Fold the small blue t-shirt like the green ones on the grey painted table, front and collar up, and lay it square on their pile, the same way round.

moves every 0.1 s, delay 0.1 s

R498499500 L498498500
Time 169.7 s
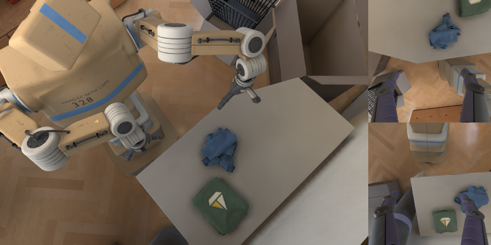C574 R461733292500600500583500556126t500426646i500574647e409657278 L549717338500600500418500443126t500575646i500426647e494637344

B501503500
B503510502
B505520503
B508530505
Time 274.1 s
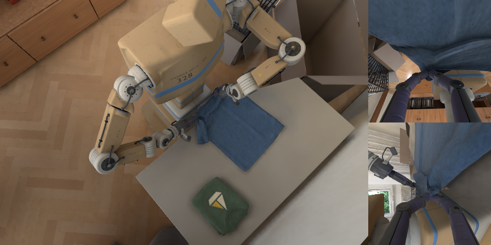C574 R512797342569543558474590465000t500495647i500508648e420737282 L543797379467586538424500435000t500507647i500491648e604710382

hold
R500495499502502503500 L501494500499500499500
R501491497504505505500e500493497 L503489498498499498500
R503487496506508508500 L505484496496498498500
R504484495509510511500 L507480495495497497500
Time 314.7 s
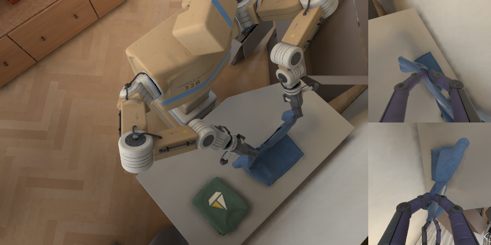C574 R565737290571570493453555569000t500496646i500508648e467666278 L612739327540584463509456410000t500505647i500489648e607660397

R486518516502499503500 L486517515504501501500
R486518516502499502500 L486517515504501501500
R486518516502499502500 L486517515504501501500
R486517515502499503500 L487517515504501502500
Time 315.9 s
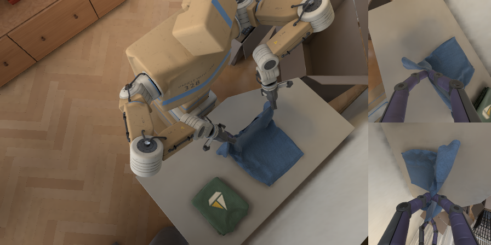C574 R551758307565576500447546571000t500496646i500508648e473671276 L598760344535590475508470405000t500505647i500489648e606665389

R500499501500500500500
hold
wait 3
L500499502
R500499501
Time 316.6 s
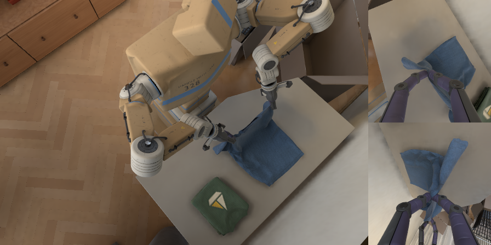C574 R551758307565576500447546571000t500496646i500508648e473672276 L598760344535590475508471405000t500505647i500489648e606665389

hold
R500499501
hold
hold
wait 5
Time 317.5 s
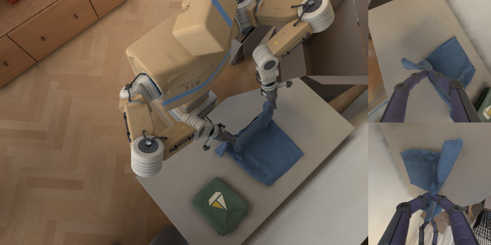C574 R551758307565576500447546571000t500496646i500508648e473672276 L598760344535590475508471405000t500505647i500489648e606665389

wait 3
R502493498499500500500 L502493498499500500500
R505487495498501501500 L505488495498500500500
R507480492498501501500 L508482493497499500500
R510476489497502501500 L510477491497498500500
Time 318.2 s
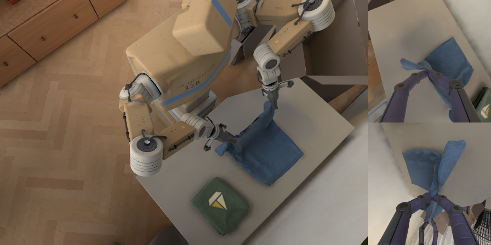C574 R552755305565576498447546571000t500496646i500508648e472669277 L600757342535590473508469405000t500505647i500489648e607664392

R511473488497502501500e495484510 L511474489496498500500
R511472487497502502500e496484511 L511474488496498500500
R510473488497502502500e496486510 L510474489496499500500
R510473488497502501500e498488510 L510473489496499500500
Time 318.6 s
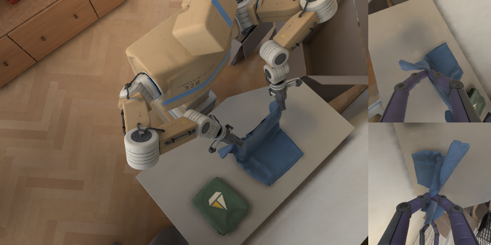C574 R556746300563577494448548571000t500496646i500508648e470663281 L604748338535589470510465407000t500505647i500489648e608661396

R510473488497502501500 L510474490496498500500
R511472488496502501500 L510474489496498500500
R511471488496502501500 L510474489495498500500
R510472489497502501500 L510474490495499500500
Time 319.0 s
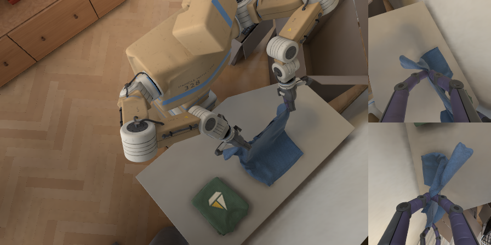C574 R561734294561578488449550570000t500496646i500508648e470657286 L609736332536587466513459410000t500505647i500489648e607658401

R510472489497502501500 L510473490496499500500
R509473489496502501500 L510473490496499500500
R509472489496502500500 L509473490495499499500e495493504
R510472489496501500500 L509473490495499499500e494493504
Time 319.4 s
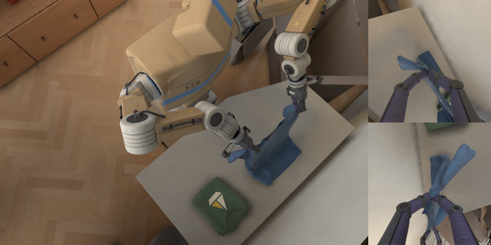C574 R565724289560579484450552569000t500496646i500508648e471655289 L612727328536585462515455412000t500505647i500489648e607657403

R510472489497502499500 L509472490495500499500
R509472489496502499500 L509473490495500499500
R509471490496502499500e506492514 L509472491495499499500
R509472490496502499500e507493514 L509473491496499499500
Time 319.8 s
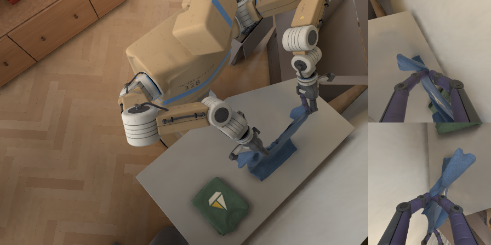C574 R570711283559577478452556567000t500497646i500508648e473650296 L617714322537582456515448416000t500505647i500489648e604654405

R509472490496502499500e509495513 L509472491496500499500
R509471489496502499500e510496513 L508471490495500499500
R509472490496502499500e511496513 L508472491495500499500
R508473491496502499500e511497513 L508473492495500499500
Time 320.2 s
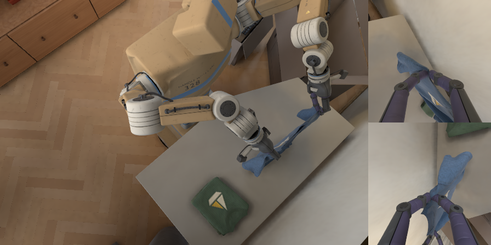C574 R574699278559576473454560566000t500497646i500508648e476648301 L621703318537579451515443419000t500505647i500489648e602652405

R506477493e510498511 L506477493496500499500
R504483495498501499500 L504483495497500499500
R502490497 L501491497
L500496500
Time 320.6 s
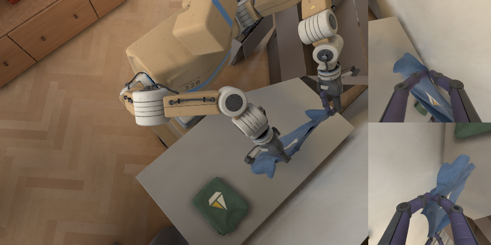C574 R577692276559574469456562564000t500497646i500508648e479647304 L623695315538576448515439422000t500505647i500489647e600651405

hold
hold
R498499501
hold
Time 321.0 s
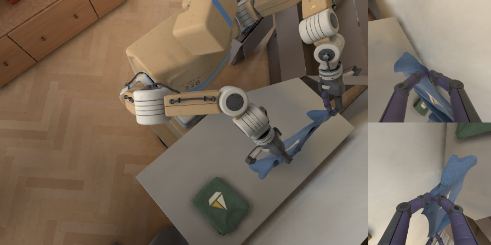C574 R577691275560574469456563564000t500497646i500508648e479647305 L624695315538576447514439422000t500505647i500489647e600651405

hold
hold
hold
hold
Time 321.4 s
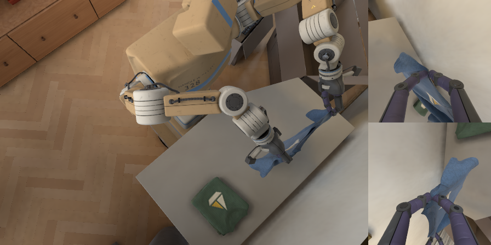C574 R577691275560574469456563564000t500497646i500508648e479647305 L624695315538576447514439422000t500505647i500489647e600651405

hold
hold
hold
hold
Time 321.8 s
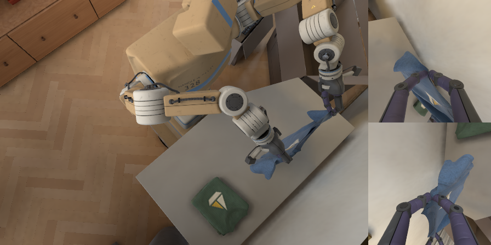C574 R577691275560574469456563564000t500497646i500508648e479647305 L624695315538576447514439422000t500505647i500489647e600651405

hold
hold
hold
hold
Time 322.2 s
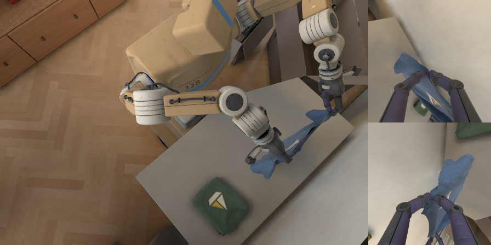C574 R577691275560574469456563564000t500497646i500508648e479647305 L624695315538576447514439422000t500505647i500489647e600651405

hold
hold
hold
hold
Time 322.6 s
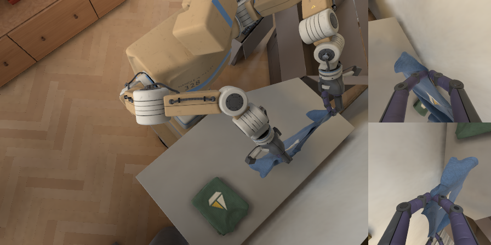C574 R577691275560574469456563564000t500497646i500508648e479647305 L624695315538576447514439422000t500505647i500489647e600651405

hold
hold
hold
hold
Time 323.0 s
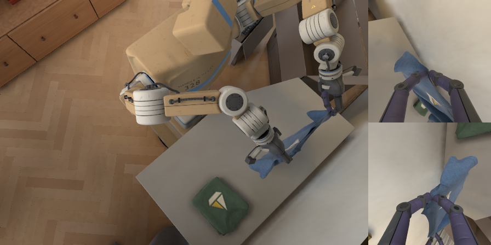C574 R577691275560574469456563564000t500497646i500508648e479647305 L624695315538576447514439422000t500505647i500489647e600651405

hold
hold
hold
hold
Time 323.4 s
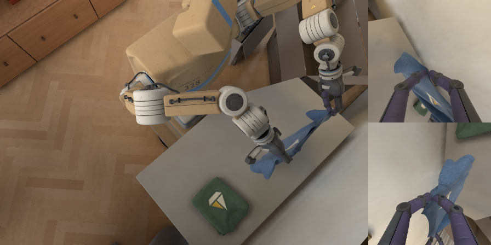C574 R577691275560574469456563564000t500497646i500508648e479647305 L624695315538576447514439422000t500505647i500489647e600651405

hold
hold
hold
hold
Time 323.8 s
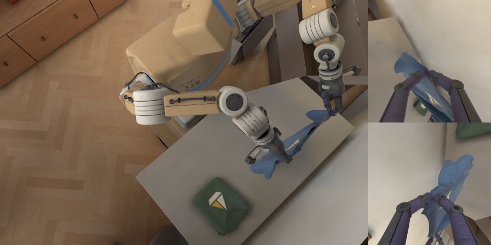C574 R577691275560574469456563564000t500497646i500508648e479647305 L624695315538576447514439422000t500505647i500489647e600651405

hold
hold
hold
hold
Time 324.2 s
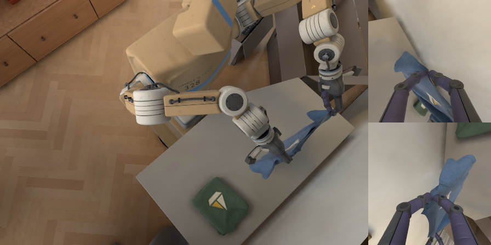C574 R577691275560574469456563564000t500497646i500508648e479647305 L624695315538576447514439422000t500505647i500489647e600651405

hold
hold
hold
hold
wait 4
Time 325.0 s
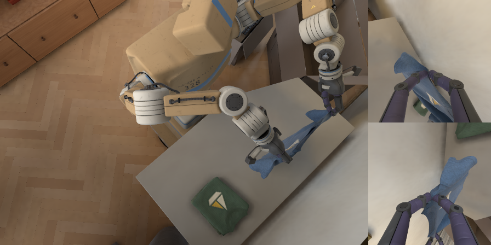C574 R577691275560574469456563564000t500497646i500508648e479647305 L624695315538576447514439422000t500505647i500489647e600651405

hold
hold
hold
hold
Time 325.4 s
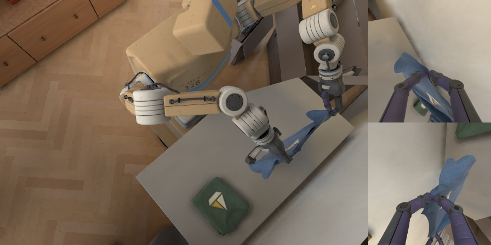C574 R577691275560574469456563564000t500497646i500508648e479647305 L624695315538576447514439422000t500505647i500489647e600651405

hold
hold
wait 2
R499499500501503500500
R499499500503507499500
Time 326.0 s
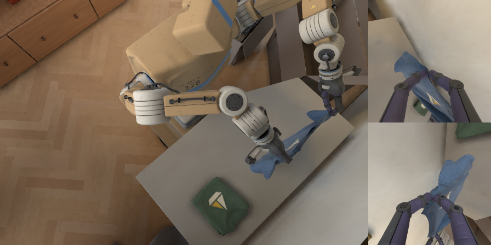C574 R577691275560574469456563565000t500497646i500508648e479647305 L624695315538576447514439422000t500505647i500489647e600651405

R499499501506511497500
R498498501507515496500
R498498501508517496500
R498499501508517497500
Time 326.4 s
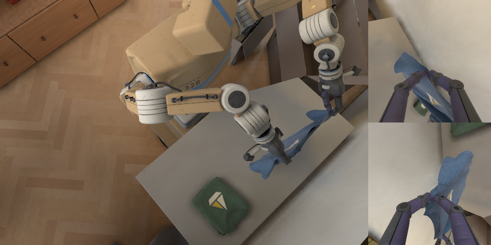C574 R577691275557574465471558576000t500497646i500508648e482648307 L624695315538576447514439422000t500505647i500489647e600651405

R499499501508516497500
R499499501508516496500
R498499501508517496500
R498499500508517496500
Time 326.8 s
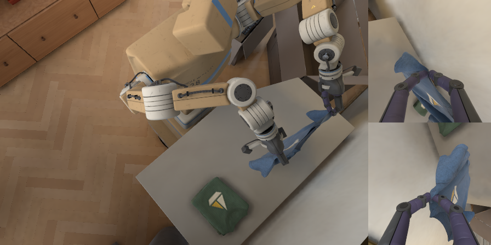C574 R577691275552576461494549587000t500497646i500508648e486648309 L624695315538576447515439422000t500505647i500489647e600651405

R499499501508516497500
R499499501508516497500
R498499500508516496500
R498499500508516496500
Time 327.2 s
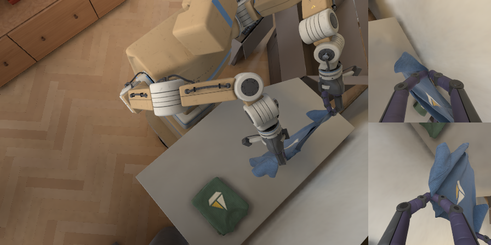C574 R577691275546578458518538591000t500497646i500508648e491650312 L624695315538576447515439422000t500505647i500489647e600651405

R498498500506513497500
R498499501505509498500
R498499501502505499500
R498499500501502500500
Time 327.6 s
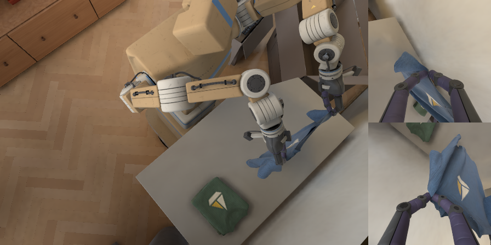C574 R577691275543580458534529589000t500497646i500508648e495651315 L624695315538576447515439422000t500505647i500489647e600651405

hold
hold
hold
hold
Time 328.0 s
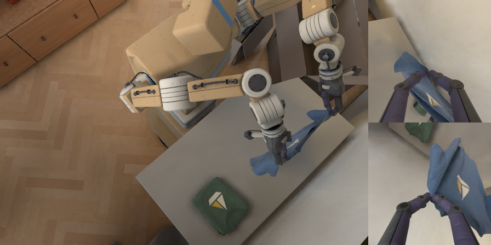C574 R577691275542580458535529589000t500497646i500508648e495652315 L624695315538576447514439422000t500505647i500489647e600651405

R497499500
R496499499
hold
hold
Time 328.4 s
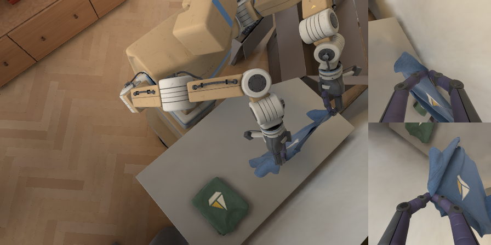C574 R576691275542580457535529589000t500497646i500508648e495651314 L624695315538576447515439422000t500505647i500489647e600651405

hold
hold
hold
hold
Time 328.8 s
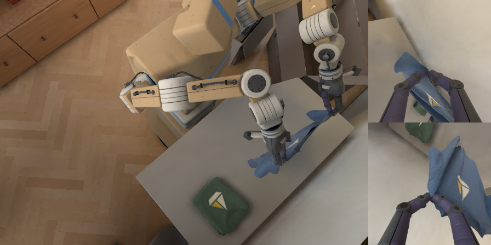C574 R576691275542580458535529589000t500497646i500508648e495651314 L624695315538576447515439422000t500505647i500489647e600651405

hold
hold
hold
hold
hold
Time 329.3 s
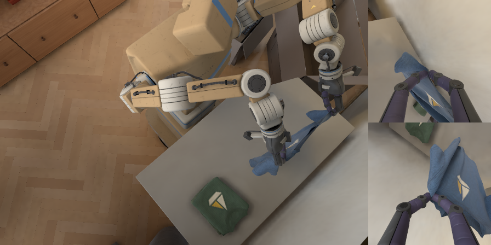C574 R576691275542580458535529589000t500497646i500508648e495651314 L624695315538576447515439422000t500505647i500489647e600651405

hold
hold
hold
hold
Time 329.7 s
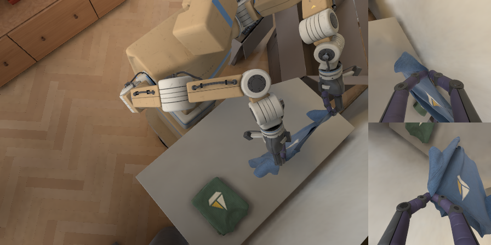C574 R576691275542580458535529589000t500497646i500508648e495651314 L624695315538576447515439422000t500505647i500489647e600651405

hold
hold
hold
hold
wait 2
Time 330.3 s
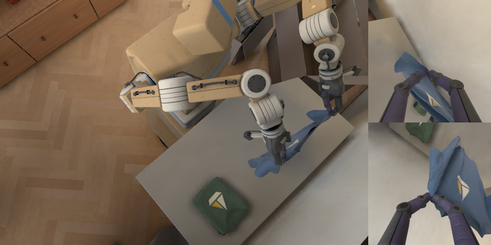C574 R576691275542580458535529589000t500497646i500508648e495651314 L624695315538576447515439422000t500505647i500489647e600651405

hold
hold
hold
hold
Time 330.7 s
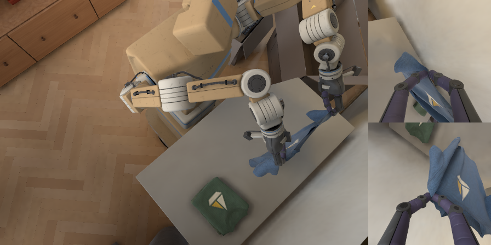C574 R576691275542580458535529589000t500497646i500508648e495651314 L624695315538576447515439422000t500505647i500489647e600651405

hold
R498499501498497501500
R498499501496493502500
R498499501494488503500
R498499500493485504500
